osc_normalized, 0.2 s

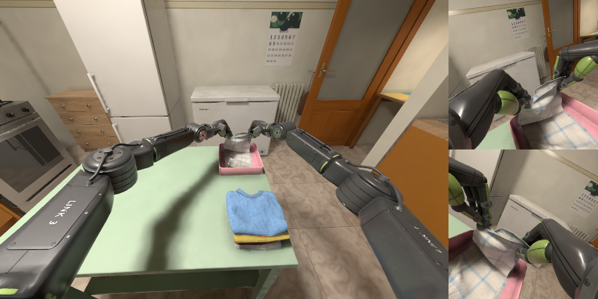R 771 -113 917, 37 32 -87, 87 22 45, 0, tips 17 42 125, 22 53 127, 4 46 124, -13 47 122, -28 49 109. L 761 -8 927, 32 -53 -78, -88 14 -46, 0, tips 13 -46 122, 22 -51 126, 2 -51 128, -12 -47 122, -28 -49 109. Base. Camera 113 2 1308, 81 2 -59, 2 -100 0

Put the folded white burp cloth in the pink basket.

[-0.033, 0.000, -0.040, -0.009, -0.001, 0.068, 1.00, 0.000, 0.000, 0.000, 0.000, 0.000, 0.000, 0.000, 0.000, 0.000, 0.000, 0.000, 0.000, 0.000, 0.000, 0.000, -0.046, 0.000, -0.048, 0.023, -0.010, -0.092, 1.00, 0.000, 0.000, 0.000, 0.000, 0.000, 0.000, 0.000, 0.000, 0.000, 0.000, 0.000, 0.000, 0.000, 0.000, 0.000, 0.000, 0.000, 0.000]
